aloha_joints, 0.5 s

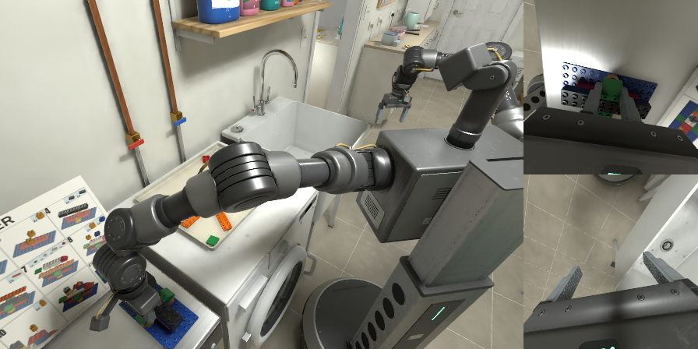R joints 120 16 -117 86 -75 30 156, 576 -173 142, 0 0 -100, 0 100 0, 110. L joints 46 130 -111 73 -40 40 4, -123 808 46, 0 0 -100, 67 74 0, 31. Torso joints 647. Base. Camera -460 598 733, 76 -14 -63, -15 -99 3
[0.811, 2.277, -1.933, 1.270, -0.702, 0.703, 0.068, 0.28, 2.095, 0.285, -2.042, 1.493, -1.302, 0.524, 2.730, 1.00, 0.647, 0.000, 0.000, 0.000]

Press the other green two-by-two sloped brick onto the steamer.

[0.848, 2.250, -1.972, 1.245, -0.691, 0.697, 0.066, 0.00, 2.097, 0.280, -2.041, 1.493, -1.304, 0.525, 2.734, 1.00, 0.647, 0.000, 0.000, 0.000]
